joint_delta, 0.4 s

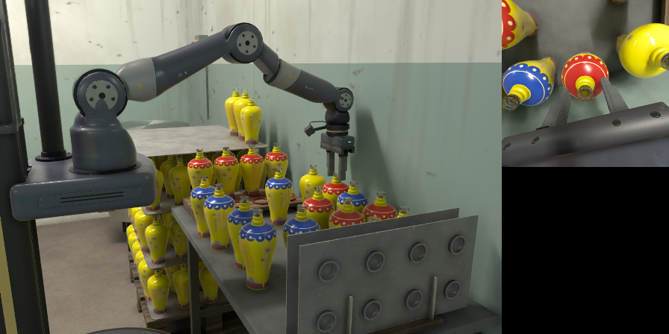R joints -2 76 35 0 67 0, 714 26 178, 2 0 -100, -3 100 0, 48. Torso joints 472. Base. Camera 25 -1059 504, 35 91 -23, 93 -36 -1

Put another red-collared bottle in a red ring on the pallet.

R500501500499501500452 B500500500
